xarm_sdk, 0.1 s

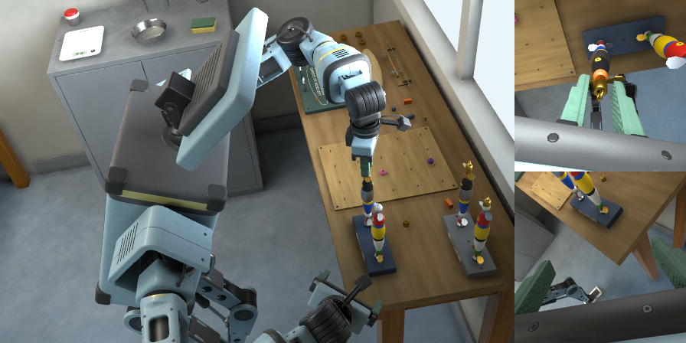R 419 -276 1070, 27 75 -60, 83 -50 -26, 110. L 490 48 1101, 0 1 -100, -29 -96 -1, 25. Base. Camera 392 -972 2126, -12 71 -70, 99 1 -15
right.set_servo_cartesian([418.6, -276.3, 1069.7, -156.8, -49.0, 40.9])
right.set_gripper_position(850)
left.set_servo_cartesian([489.5, 48.2, 1101.2, -179.5, 0.2, -16.7])
left.set_gripper_position(194)
base.move(0.0, 0.0, 0.0)

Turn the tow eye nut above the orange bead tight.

right.set_servo_cartesian([418.4, -276.3, 1070.8, -156.9, -49.0, 41.0])
left.set_servo_cartesian([489.2, 47.9, 1102.2, -179.2, -0.1, 9.8])
base.move(0.0, -0.1, 0.0)
